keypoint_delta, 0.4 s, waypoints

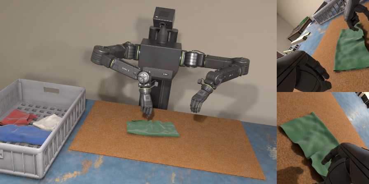R 120 750 1377, -7 97 24, 32 25 -91, 29, tips 13 11 105, 13 67 105, 6 36 62, -8 34 55, -18 33 50. L 369 679 1330, -8 99 -7, 72 11 68, 5, tips 13 -30 105, 17 -47 106, 3 -48 105, -10 -48 103, -23 -50 92. Base. Camera 807, 4 41 91, 99 -10 0

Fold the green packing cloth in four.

R513493487475509467521501485t500500500i500500500m500500500r500500500l500500500 L500500500503501503497500497t500500500i500500500l500500500
